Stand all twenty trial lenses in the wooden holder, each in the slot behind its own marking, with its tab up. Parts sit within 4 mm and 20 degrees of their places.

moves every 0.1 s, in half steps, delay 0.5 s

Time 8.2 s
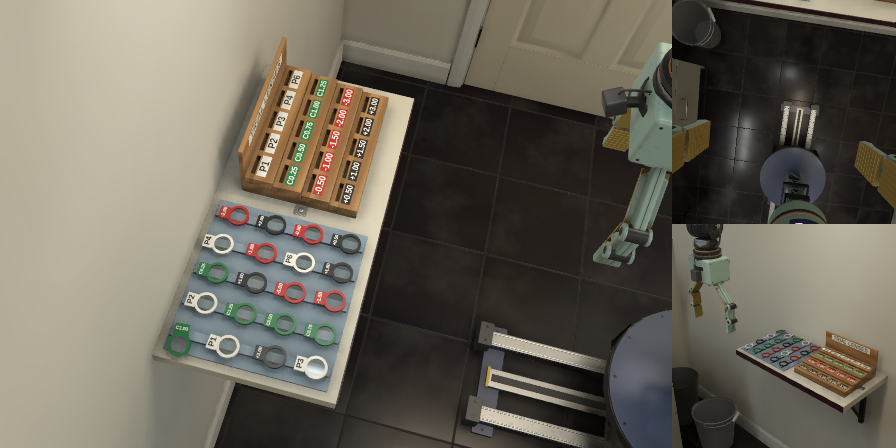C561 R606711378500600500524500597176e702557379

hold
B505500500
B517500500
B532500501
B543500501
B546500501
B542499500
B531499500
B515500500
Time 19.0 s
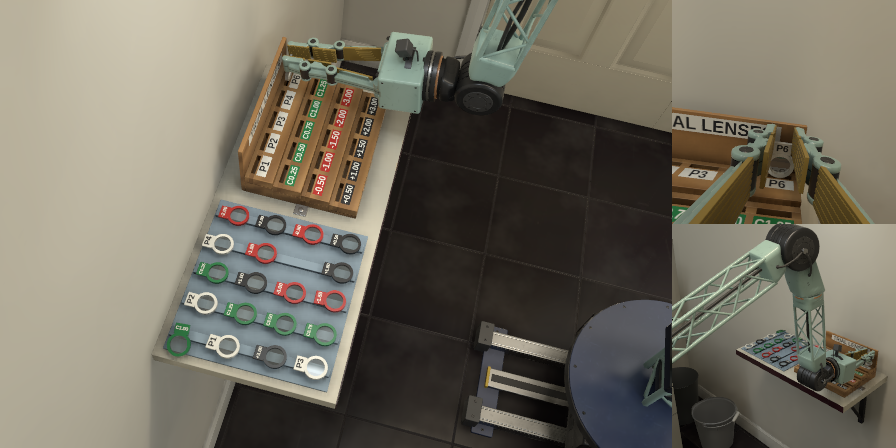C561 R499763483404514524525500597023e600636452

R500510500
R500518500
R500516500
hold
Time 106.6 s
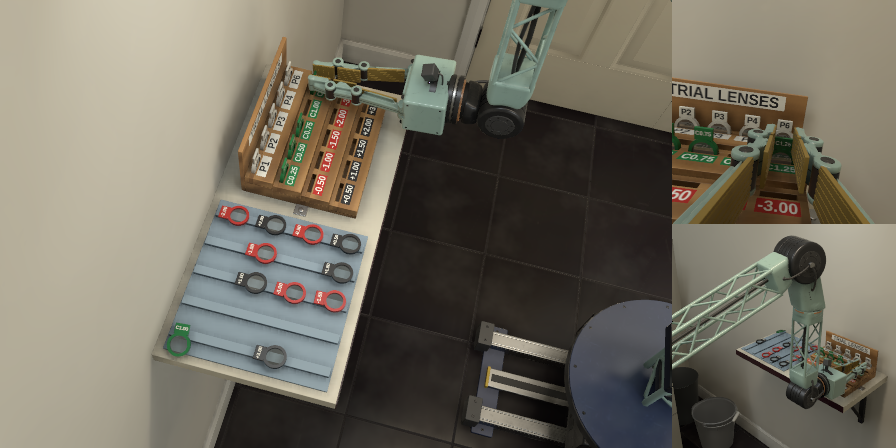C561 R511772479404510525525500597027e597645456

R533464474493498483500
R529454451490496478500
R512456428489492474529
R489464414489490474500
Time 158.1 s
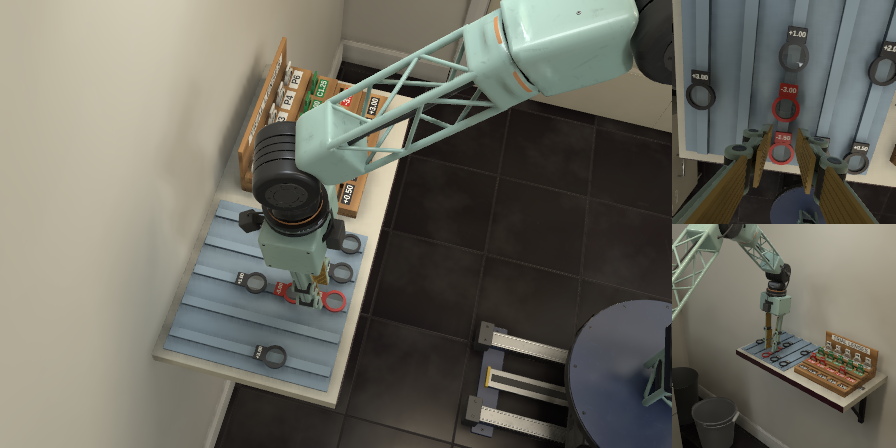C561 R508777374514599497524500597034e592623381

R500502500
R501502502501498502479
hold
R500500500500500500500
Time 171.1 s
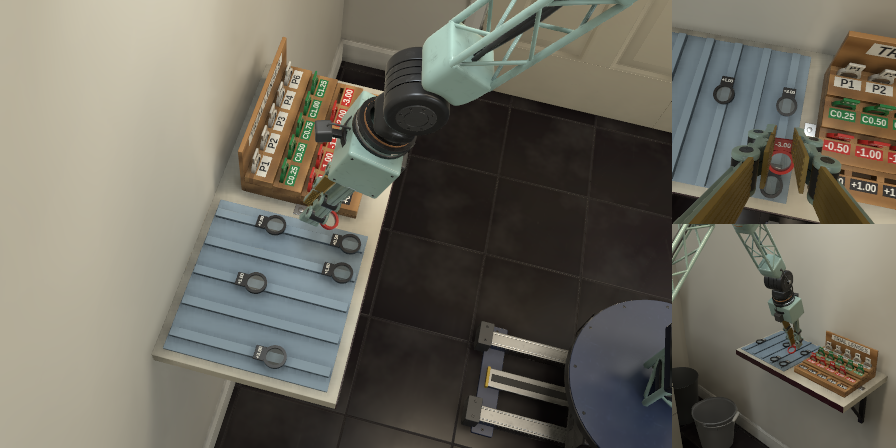C561 R509764407461592504519504598023e616595397

R534494598511506535500
R530498598509506536500
R525502599510508538500
R516510599510508538500
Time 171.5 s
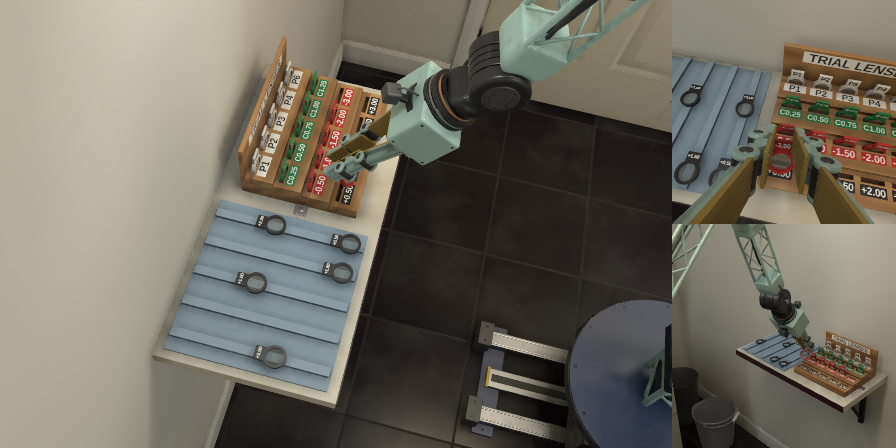C561 R519760427438578509518503598023e624589408

R507516600510508538500
R492524590510508538500
R480532572510506538500
R472536551511504535500
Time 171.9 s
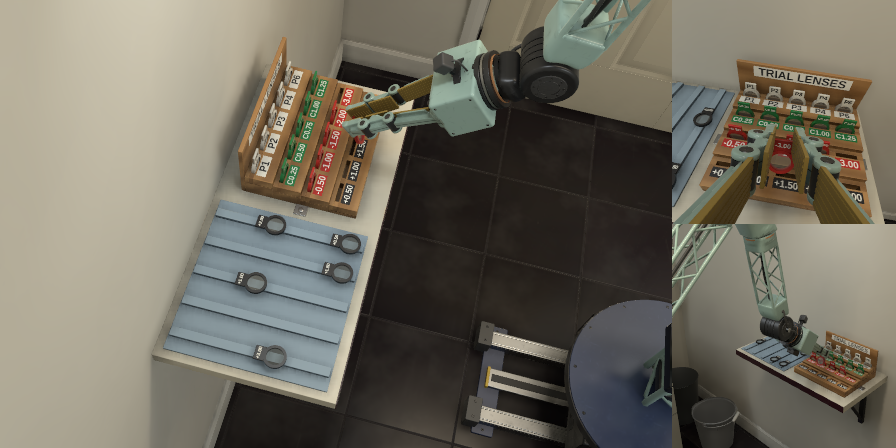C561 R527758448421559515520502598023e623594425

R472532532510502529500
R477526516508500521500
R485514506504500511500
hold
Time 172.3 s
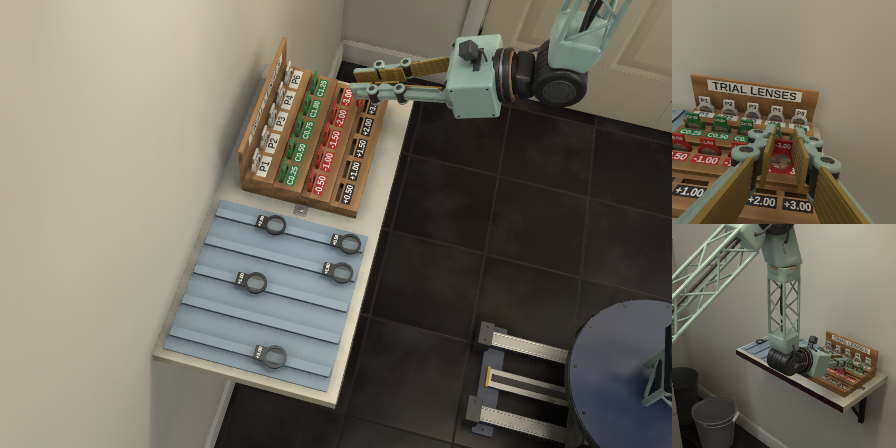C561 R530760468409536522524501597023e614612446

R499502498
hold
hold
R500496500499500498500
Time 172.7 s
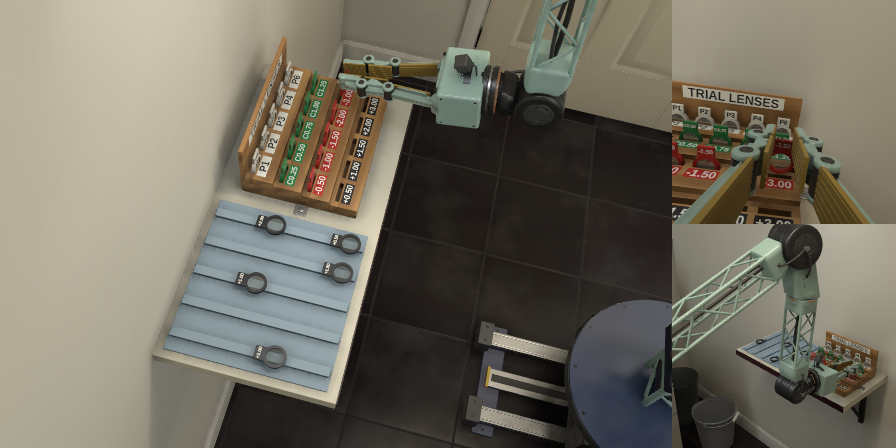C561 R525766476404516525525500597023e603634456

R500492500
R500496500500500496500
R498504501499500494500
hold
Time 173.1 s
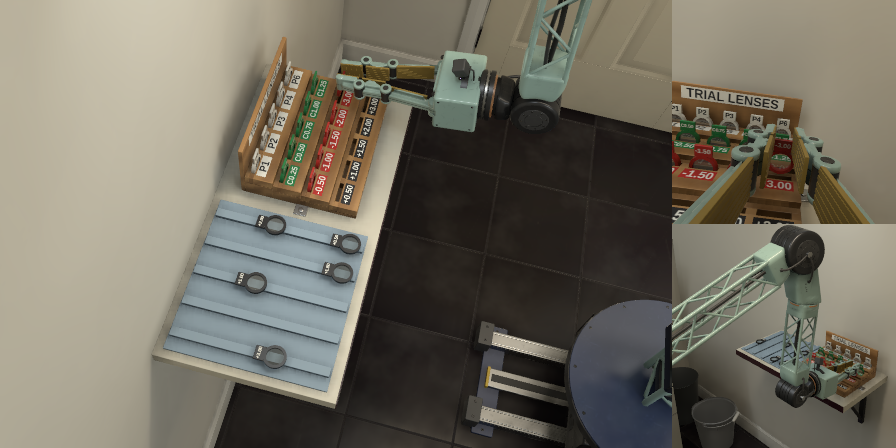C561 R524767476404514525525500597023e602637457

R500502500
hold
hold
R499506498
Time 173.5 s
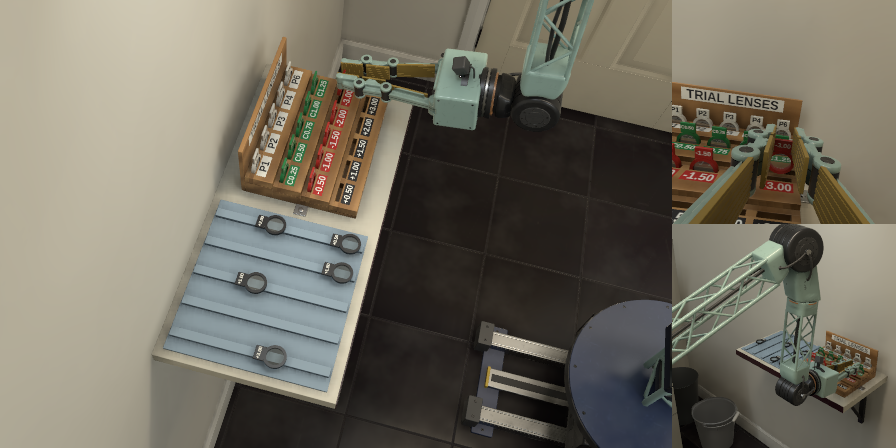C561 R524766476404516525525500597023e603635456

R499514498
R500518500
R500518500
R500512500
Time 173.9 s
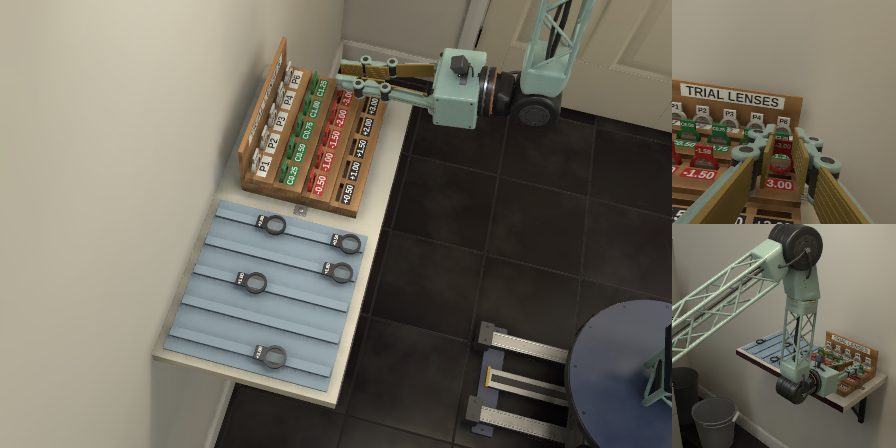C561 R524767476405518525525500597023e604634456

hold
hold
R500510500
R500518500
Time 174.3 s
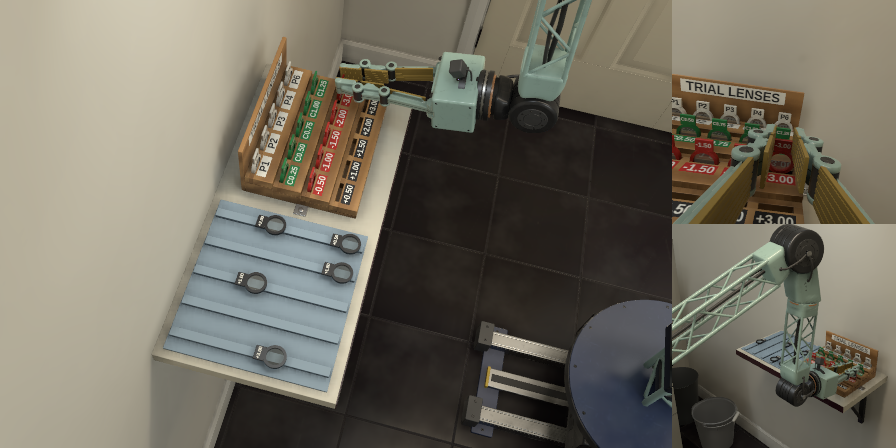C561 R524769476405517525525500597023e602636456

R500514500
R500506500
hold
hold
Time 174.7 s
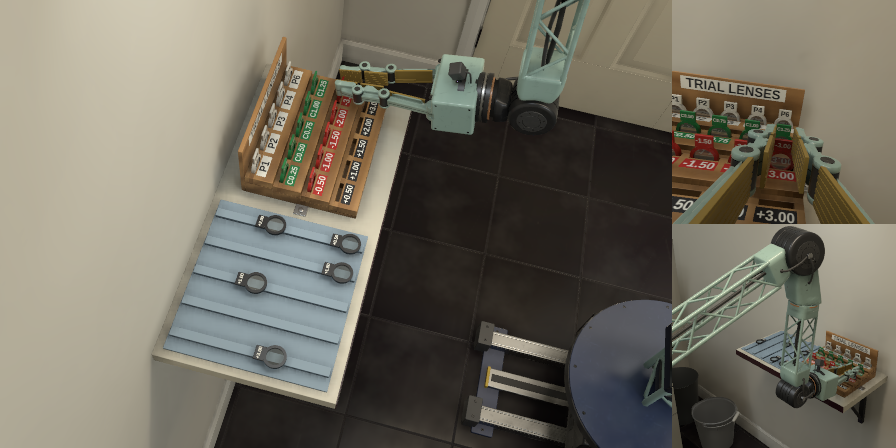C561 R524771476405518525525500597023e602638457

R500504500500500500511
hold
R498502501
hold
R506494499499500494500
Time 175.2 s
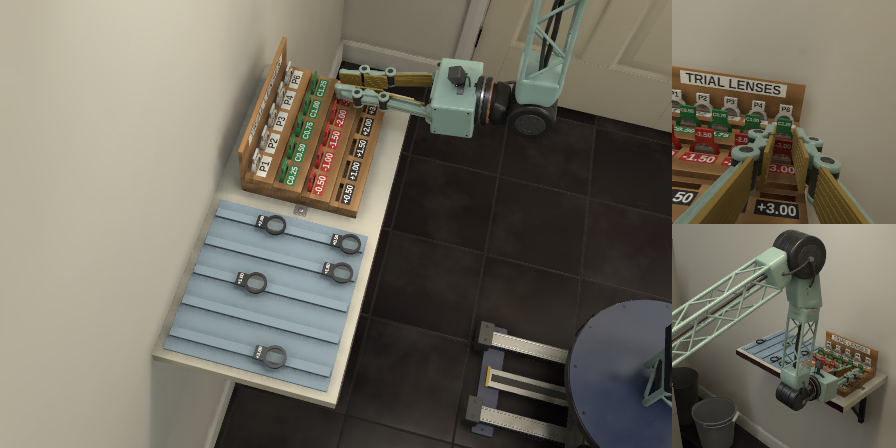C561 R524773476405517525525500597023e601640457

R519484493496502486500
R527472482494502478500
R524466470492500470500
R519464457492500466500
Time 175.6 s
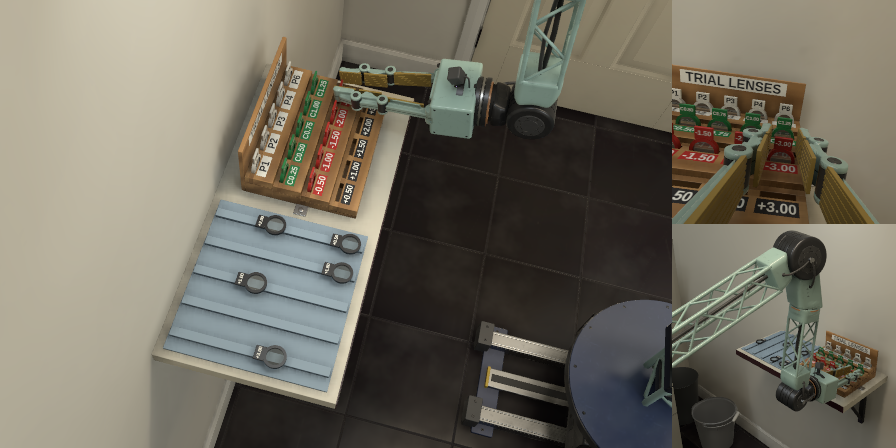C561 R523773476405517525525500597034e600641458

R510468441491498464500
R499476431491496461500
R493484425491496461500
R491488422491496461500
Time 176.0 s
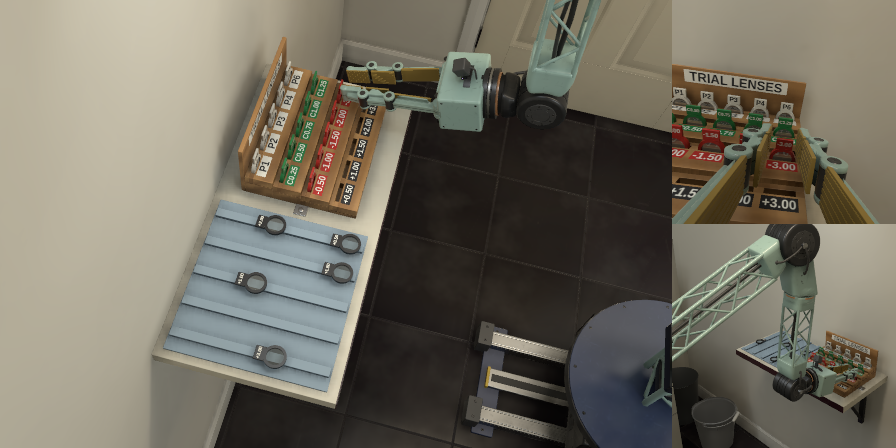C561 R527769474407528525526500597034e605631454

R488494424490496459500
R487496426490498459500
R487500426490498462500
R487504426490498462500
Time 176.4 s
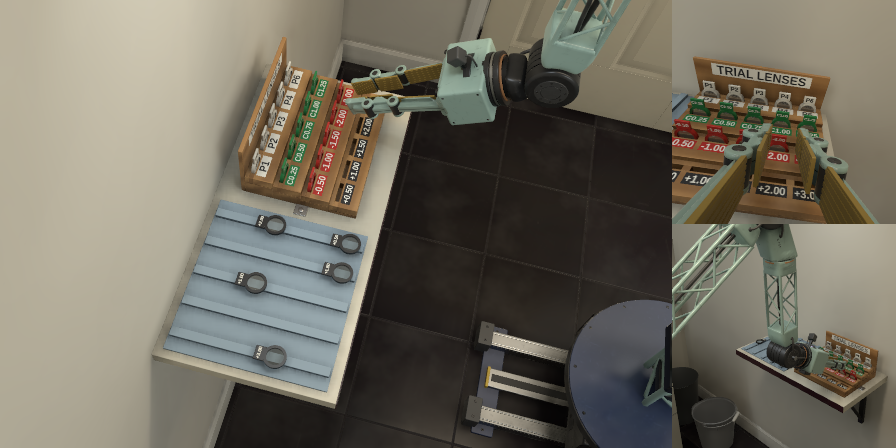C561 R529763461417551521523499597034e616606438

R485506427490498462500
R484508426490500462500
R484514428492500463500
R485518427492498463500
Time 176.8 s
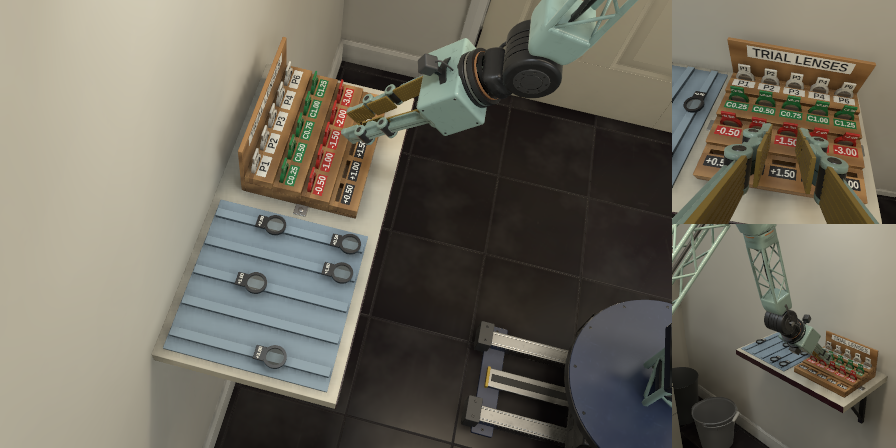C561 R526762444433573515522499598034e624592420

R485522423491498464500
R483522427489500465500
R482528429491500464500
R482532434491500464500
